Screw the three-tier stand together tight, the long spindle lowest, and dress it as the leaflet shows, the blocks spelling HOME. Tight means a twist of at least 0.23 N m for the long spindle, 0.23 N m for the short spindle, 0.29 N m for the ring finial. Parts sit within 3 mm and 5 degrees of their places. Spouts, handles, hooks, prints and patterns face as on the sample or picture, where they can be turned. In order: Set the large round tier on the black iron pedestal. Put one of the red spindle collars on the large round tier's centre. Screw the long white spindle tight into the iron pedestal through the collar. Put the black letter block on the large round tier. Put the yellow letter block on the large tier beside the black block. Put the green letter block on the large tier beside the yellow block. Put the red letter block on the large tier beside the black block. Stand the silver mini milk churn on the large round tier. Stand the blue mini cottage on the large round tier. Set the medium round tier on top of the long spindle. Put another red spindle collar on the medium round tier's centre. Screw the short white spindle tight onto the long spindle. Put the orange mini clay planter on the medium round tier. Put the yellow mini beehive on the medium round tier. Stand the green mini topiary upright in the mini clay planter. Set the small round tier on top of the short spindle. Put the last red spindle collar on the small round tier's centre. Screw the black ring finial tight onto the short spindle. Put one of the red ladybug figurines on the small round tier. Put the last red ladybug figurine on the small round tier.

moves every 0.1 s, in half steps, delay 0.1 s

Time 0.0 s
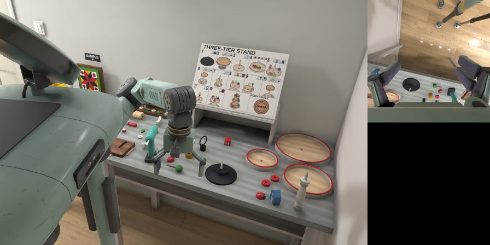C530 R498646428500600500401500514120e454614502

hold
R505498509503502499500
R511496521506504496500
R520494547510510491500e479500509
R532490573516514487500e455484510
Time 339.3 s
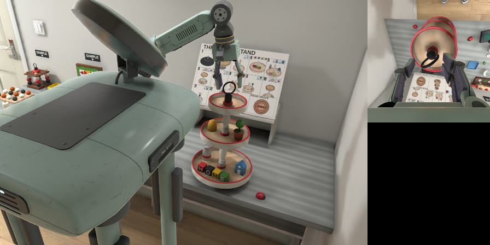C530 R542601500519598500406518528063e457592514

R500500500477384499500e499500502
R500500500478384500500e499500502
R500500500478386500500e500500500
R500500500477384499500e500502500
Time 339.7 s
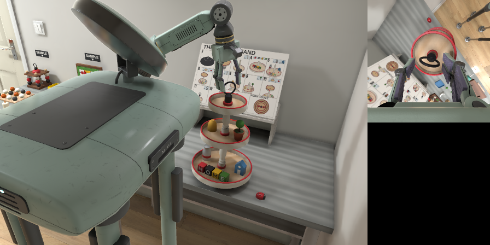C530 R542601500519598500416516448063e457592514

R500500500477384499500e500502500
R500500500478386500500e500500500
R500500500478386500500e500500500
R500500500477386499500e500500500
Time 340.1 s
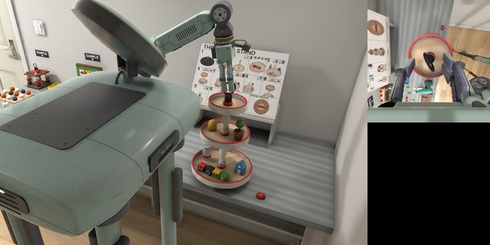C530 R542601500519598500481504402063e457592514

R500500500477384499500e499500502
R500500500477384499500e500500500
R500500500478384502500e500500500
R500500500478386502500e500500500
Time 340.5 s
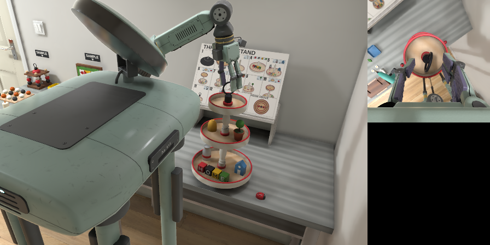C530 R542601500520598500558488419063e457592514

R500500500477384499500e500500500
R500500500477384499500e499502502
R500500500478384500500e500502500
R500500500478384500500e502500501
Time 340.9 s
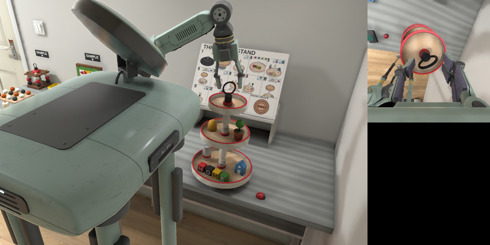C530 R542601500519598499598481490063e457592514

R500500500478386500500e500502500
R500500500477386499500e500500500
R500500500478390500460e500500500
R500500500482410502460e500500500
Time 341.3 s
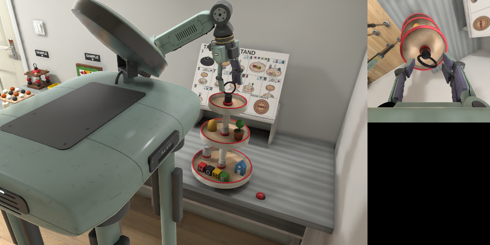C530 R542601500519598500574485565063e457592514

R500500500487434501460e502500501
R500500500494466500460
R500500500498488499460
hold
